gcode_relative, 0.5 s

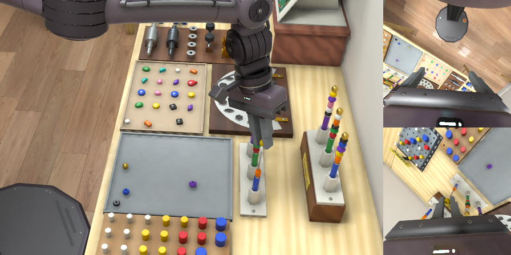R 537 -574 190, 9 -30 -95, -32 90 -31, 14. L 304 -52 413, 0 0 -100, 0 100 0, 110. Base. Camera 85 -1170 922, 32 65 -69, 90 -43 2

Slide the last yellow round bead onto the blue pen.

T1 G91 G1 X0.8 Y-0.4 Z-11.4 A0.0 B0.0 C0.0 S9.6
